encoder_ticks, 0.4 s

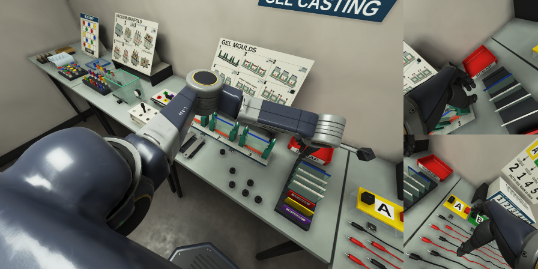R joints 80 66 -63 111 62 -87 17, 452 -360 203, 0 0 -100, 100 0 0, 96, tips 15 -12 123, 21 106 124, 4 106 125, -13 107 122, -28 104 102. L joints 5 89 -96 74 55 -72 76, 581 -46 134, 0 0 -100, -100 1 0, 14, tips 15 -32 124, 23 -61 125, 6 -61 125, -10 -41 66, -21 -39 59. Torso joints 557. Base. Head 37 49. Camera 96 46 615, 52 40 -75, 60 -80 0
2963,2799,1330,3314,2752,1058,2244,96,15,-12,123,21,106,124,4,106,125,-13,107,122,-28,104,102,2108,3064,952,2895,2670,1228,2917,14,15,-32,124,23,-61,125,6,-61,125,-10,-41,66,-21,-39,59,557,0,0,2048,2470,2602

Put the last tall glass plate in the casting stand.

2960,2804,1333,3315,2755,1054,2248,96,15,-12,123,21,106,124,4,106,125,-13,107,122,-28,104,102,1971,3043,957,2766,2659,1226,2926,14,15,-32,125,23,-61,125,6,-60,125,-10,-40,65,-21,-39,59,555,0,0,2048,2470,2602
